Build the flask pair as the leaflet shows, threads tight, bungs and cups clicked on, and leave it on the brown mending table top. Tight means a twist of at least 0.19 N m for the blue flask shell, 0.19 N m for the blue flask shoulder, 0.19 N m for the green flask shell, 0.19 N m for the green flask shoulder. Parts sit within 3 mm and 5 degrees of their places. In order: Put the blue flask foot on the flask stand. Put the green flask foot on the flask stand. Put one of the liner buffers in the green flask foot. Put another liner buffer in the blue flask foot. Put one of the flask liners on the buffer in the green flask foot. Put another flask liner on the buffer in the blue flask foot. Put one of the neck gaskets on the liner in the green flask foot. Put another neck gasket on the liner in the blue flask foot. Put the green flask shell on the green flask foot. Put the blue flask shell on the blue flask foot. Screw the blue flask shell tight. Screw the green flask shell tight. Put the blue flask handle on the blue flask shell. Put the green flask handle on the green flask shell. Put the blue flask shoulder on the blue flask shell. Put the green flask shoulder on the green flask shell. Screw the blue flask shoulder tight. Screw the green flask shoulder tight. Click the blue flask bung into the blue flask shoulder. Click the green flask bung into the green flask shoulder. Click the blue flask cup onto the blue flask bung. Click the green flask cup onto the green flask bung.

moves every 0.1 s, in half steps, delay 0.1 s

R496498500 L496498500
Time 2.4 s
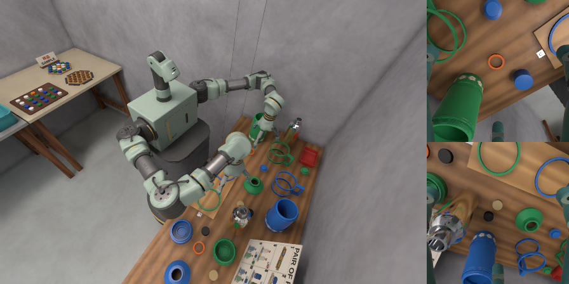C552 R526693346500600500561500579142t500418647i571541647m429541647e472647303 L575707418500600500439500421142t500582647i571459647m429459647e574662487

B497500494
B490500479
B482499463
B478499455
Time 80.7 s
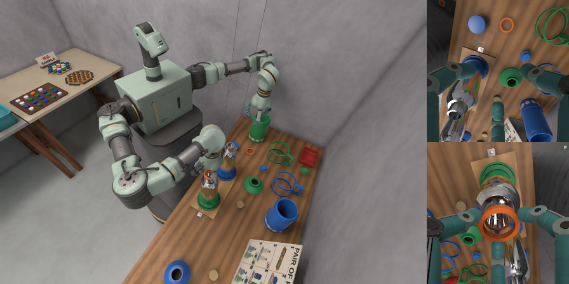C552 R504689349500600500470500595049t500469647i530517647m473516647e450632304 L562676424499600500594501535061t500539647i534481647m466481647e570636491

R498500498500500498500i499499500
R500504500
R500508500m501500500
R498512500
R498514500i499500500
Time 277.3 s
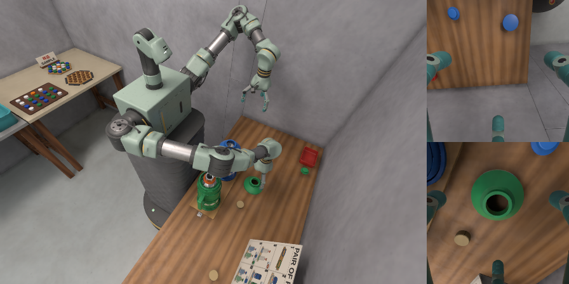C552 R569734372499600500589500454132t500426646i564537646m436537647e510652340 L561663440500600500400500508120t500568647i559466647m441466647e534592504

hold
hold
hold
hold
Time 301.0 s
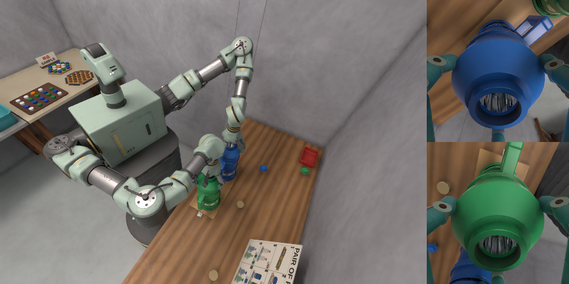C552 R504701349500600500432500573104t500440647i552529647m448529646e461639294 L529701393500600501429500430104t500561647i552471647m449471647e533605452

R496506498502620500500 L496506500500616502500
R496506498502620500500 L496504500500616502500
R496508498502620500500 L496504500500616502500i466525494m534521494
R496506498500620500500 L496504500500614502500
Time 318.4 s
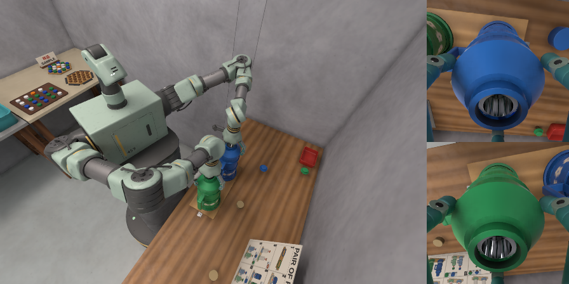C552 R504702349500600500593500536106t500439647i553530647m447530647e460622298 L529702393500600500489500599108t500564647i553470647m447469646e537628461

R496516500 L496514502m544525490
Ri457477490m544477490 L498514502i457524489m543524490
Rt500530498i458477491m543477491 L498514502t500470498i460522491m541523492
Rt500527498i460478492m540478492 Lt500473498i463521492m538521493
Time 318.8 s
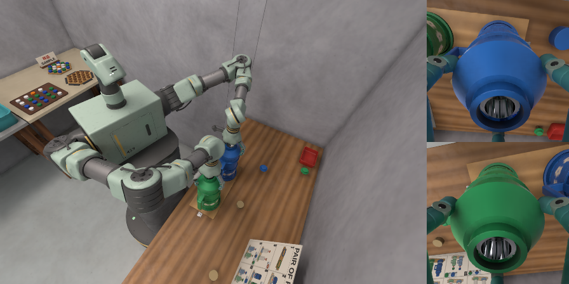C552 R504703349500600500593500535104t500440647i552529647m448529646e461622299 L529703392500600500489500599103t500562647i550471646m448471646e537628460

Rt500525499i463479493m538479493 Lt500477499i467519494m534519495
R496520500t500523499i465480494m536481494 L498518502t500479500i470517496m531517497
R496522500500502500500t500522499i466481495m534482495 L498520502500502500500t500481500i472515497m528515498
R496522500500530500500t500521499i467482495m533482495 L498520504500528500500t500482500i474514497m527514498
R496518500500564500500t500521500i468483496m533483496 L498516504502564500500t500483501i475514498m526513499
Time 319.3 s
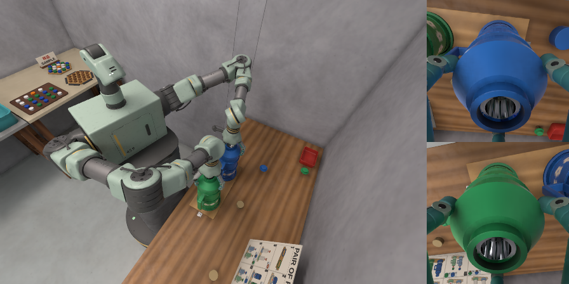C552 R504703349500600500594500535104t500439647i552529646m447529646e461623299 L529703392501600500489500599104t500563647i550472646m448471646e538629460

R496516500500596500500t500520500m532483496 L498514504502594500500t500484501i476513498m525513499
R496516498500610500500 L498514504502610500500i477513499m525512499
R496516500500614500500 L498514504502614500500
R496516500500616500500 L500512504500616500500
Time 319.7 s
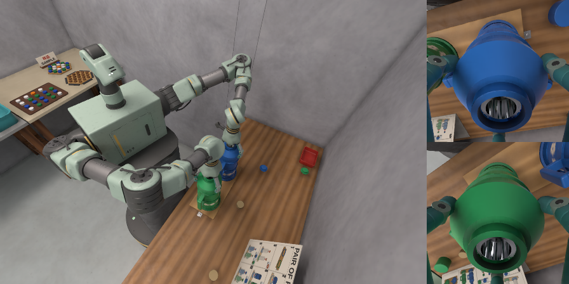C552 R504703349500600500600500494104t500439647i552529646m447529646e461624298 L529703392501600500531500595104t500563647i550472646m447472646e537627460

R496514500500616500500 L500512504502616500500t500482501i475513498m526513499
R496514500500616500500 L500512502500616500500
R496516500500616500500 L500514502502616500500t500481500i473514497m527514498
R496516500500616500500 L500512502500616500500t500480500i472515497m528515497
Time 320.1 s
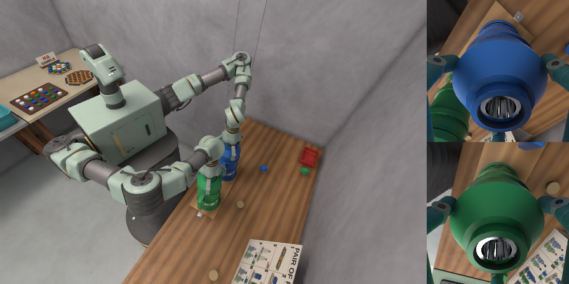C552 R504703349500600500576500435104t500439647i552529647m447529646e461625297 L529703393500600500582500558104t500563647i551472646m448471646e537625459

R496514500500616500500 L500512502500616500500
R496514500500616500500 L500512500500616500500
R496516502500616500500 L500512500500616500500t500481500i473514497m527514498
R496516502500616500500 L500512500500616500500
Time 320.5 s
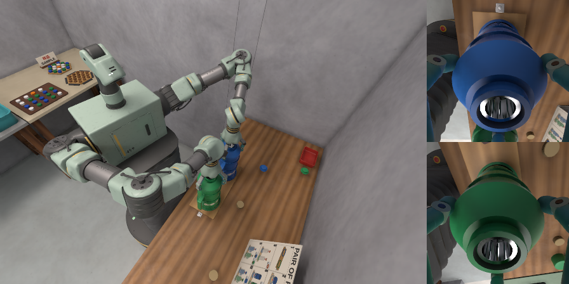C552 R504703349501600500521500402104t500439647i552529647m447529646e461627297 L528703393500600500600500497104t500563647i551472646m448471646e536621459

R496516500502616500500 L500512500500616500500
R498514500502614500500 L500512500500618500500
R498514500500614500500 L500512500500618500500t500483500i473514498m525515498
R498516500500616500500 L498512500500618500500
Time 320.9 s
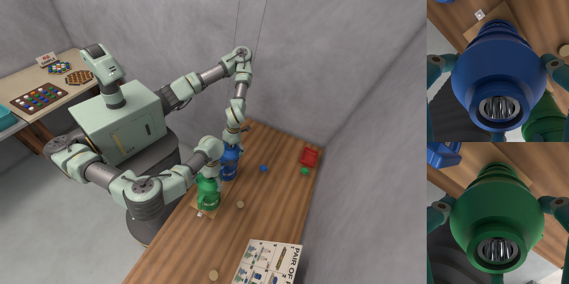C552 R504703349500600500458500409104t500439647i552529646m448529646e461630296 L529703393500600500578500437104t500562647i552472646m449470646e536617457

R498516500500616500500 L498512500498616500500
R498514500502616500500 L498512500498616500500
R498514500500616500500 L498512498500616500500
R498516500500616500500 L498512498500616500500
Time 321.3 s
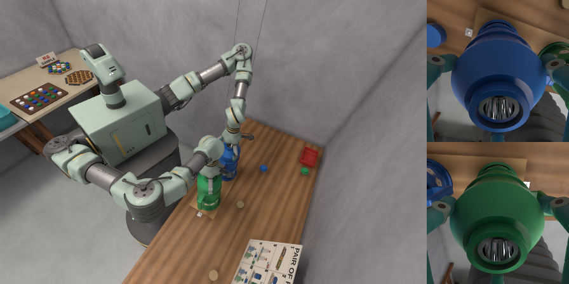C552 R504703349500600500412500453104t500439647i552529646m448529646e461633295 L529703393500600500524500403104t500562647i552472646m449470646e535613455

R498516500500616500500 L498512500500616500500
R498514498500616500500 L498512500498616502500
R498514498500616500500 L496512500500616502500
R498516498500616500500 L496512500500616502500
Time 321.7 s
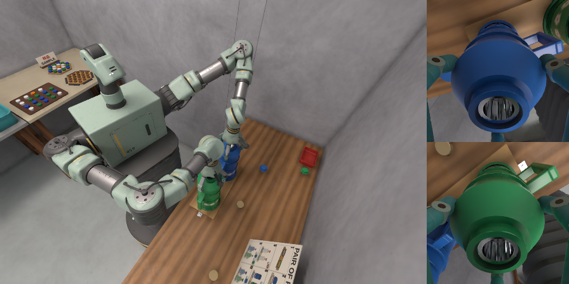C552 R504703350500600500401500515104t500439647i552529646m448529646e461636295 L529703393500600500460500408104t500561647i552471646m448470646e535609453

R498516498500616500500 L496512500500616500500
R498516498500616500500 L496512500500618502500
R498514498500616500500 L496512500500618502500
R498514498500616500500 L496512502500616502500
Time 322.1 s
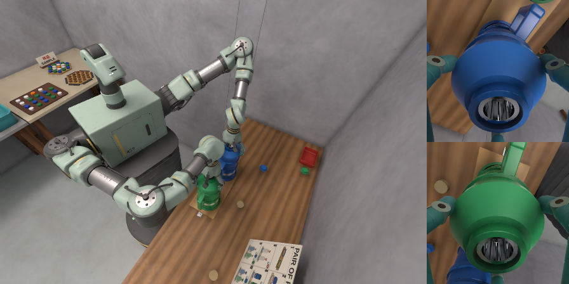C552 R504703350500600500430500572104t500439647i552529646m448529646e461640294 L529703393500600500413500451104t500561647i551471646m448470646e534604450

R498516498500616500500 L494512502500616502500
R498516498500618500500 L494512502500616502500
R496516498500618500500 L494512502500616502500
R496516498500618500500 L496512502500616502500
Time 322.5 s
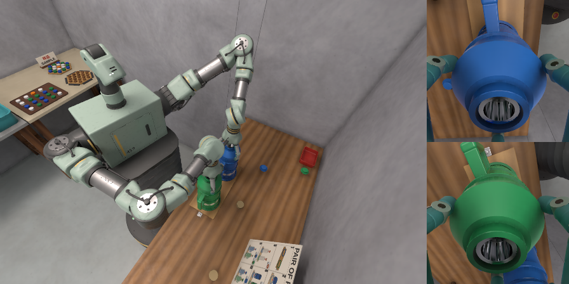C552 R504703350500600500488500599104t500439647i552529646m448529646e461645294 L529704392500600500401500514104t500562647i551471646m448470646e533601447

R496516498500616502500 L496512502502616502500
R496514498500616502500 L496514502502616500500
R496516498500616502500 L496514504502616500500
R496516498500616500500 L496512504500616502500
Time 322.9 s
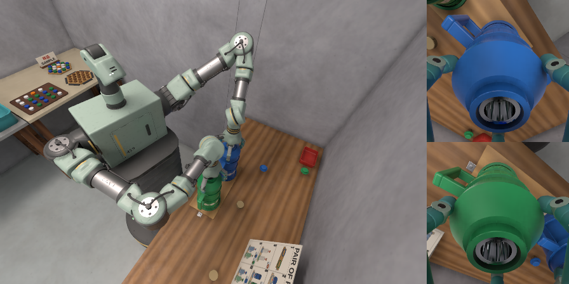C552 R504704350500600501550499586104t500439647i552529646m448529646e461650294 L529704392501600500430500571104t500562647i551471646m448471646e532597444

R496516498498600500500 L496512504502600502500
R496514498498566502500 L496512504502566502500t500484501i475514498m525513499
hold
R496514498500512502500
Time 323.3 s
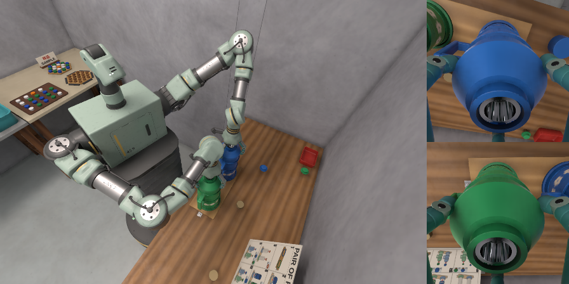C552 R504704349501600500589499546104t500439647i552528646m448529646e461654295 L529704392501600500479500598104t500562647i551471646m448471646e531595441

L498512504
Lt500483500m526514498
Rt500516501i474487498m526485498 Lt500486501i479511499m521511500
R496508500t500506501i490495501m510494501 L498504504t500495501i492504501m508504501
R496500500t500499500i501500500m499500500 L498494504500496500500t500501500i501500500m499500500
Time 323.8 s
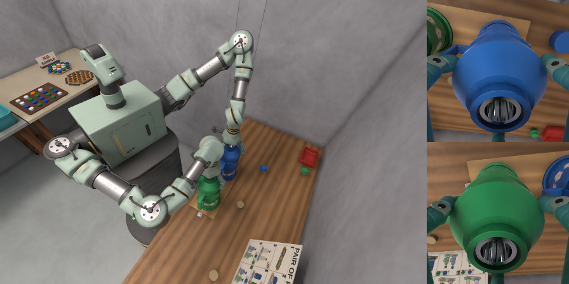C552 R504704349500600500591499543104t500439647i553528646m448530646e461655295 L529704392500600500483500599104t500563647i551471646m448471646e531594441

R496498500500492500500t500498499i501501500m498501500 L498492504500470500500t500502500i502499500m498499500
R494498500500478500500t500497499i502501500m498501500 L496494504500438500500t500503500i502499500m497499500
R494496500500468500500t500496500i503502500m497502500 L496496502500412500500t500504500i502498500m497499500
R494496500500462500500t500492500i508505500m493505500 L494496500500400500500t500508499i508494500m493496500
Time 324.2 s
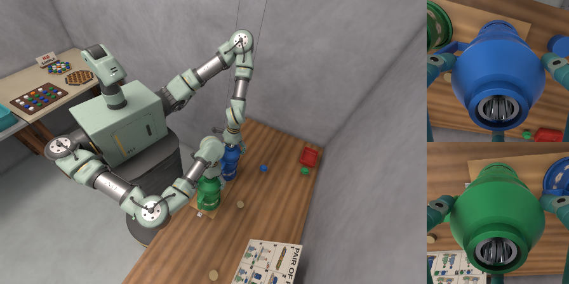C552 R504704349500600500589500546110t500436646i555530646m446531646e461654295 L529703393500600500471500596110t500565647i554470646m445469646e530595443

R496496500500462500500t500494500i506505500 L496496500500398500500t500505499i509493500m494496500
R498498498500462500500i503504500 L496498500500400500500t500502500i506496500
R498498500500472500500 L498498500500426500500i501499500
L498498500500456500500m500499500
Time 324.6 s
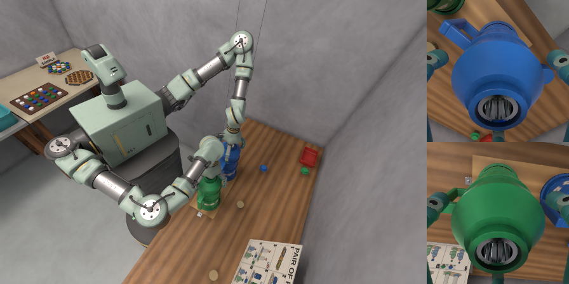C552 R504703349500600500577500564125t500429646i561535647m439535647e461652294 L529703393500600500424500565126t500571646i563464646m439466646e531596445

Li499501500
hold
hold
R496498500
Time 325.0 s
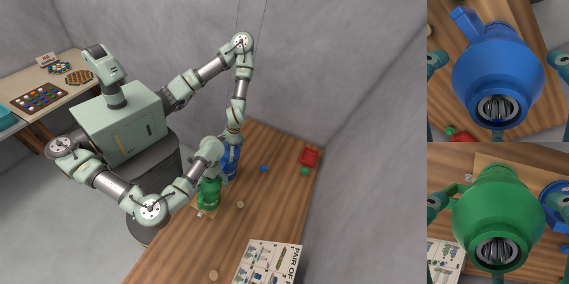C552 R504704349500600500572500569125t500429646i561535647m439535647e461652294 L529703393500600500413500549126t500571647i562465646m439465646e531597445

Rt500509500i493496500m507496500 Lt500493500i492504501m507504501
Rt500513500i489494500m511494500 Lt500488500i488506501m511506501
Ri490494500m510494500 Li489506500m510506500
Rt500506500i496497500m504497500 Lt500493500i496502500m503502500
R496500500t500498501i493496501m507496501 L496500500t500501501i495503501m505503501
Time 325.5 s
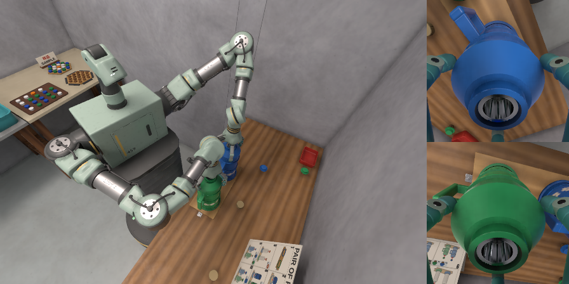C552 R504704349500600500572500569107t500439646i554531646m446531646e461652294 L529703393500600500413500549107t500562647i553469647m447469647e531597445

R496504500t500512501i475486499m524486499 L496504500t500488501i477513499m523513499
R498510500t500527499i460477493m540477493 L496510500t500473499i461523493m539523493
R496514500t500532497i455475489m544476489 L496516502t500467497i457525489m544525489
R496516498i456476489
